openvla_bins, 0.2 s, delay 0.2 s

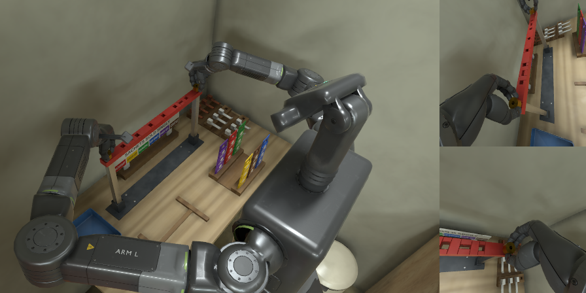R -81 -224 1276, -11 65 75, -49 -69 53, 19, tips 14 30 124, 23 66 126, 6 63 125, -10 41 57, -22 41 52. L -333 20 1020, -11 66 74, 0 74 -67, 19, tips 17 -29 124, 24 -63 125, 5 -65 125, -10 -41 57, -21 -40 52. Base. Camera 1127, 11 -66 -74

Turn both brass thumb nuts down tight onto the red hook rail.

128 128 128 120 176 182 12 128 127 128 128 129 128 128 128 129 128 128 128 128 128 128 128 128 128 119 175 180 14 128 128 128 128 128 128 128 128 128 128 127 127 128 127 128 128 128 128
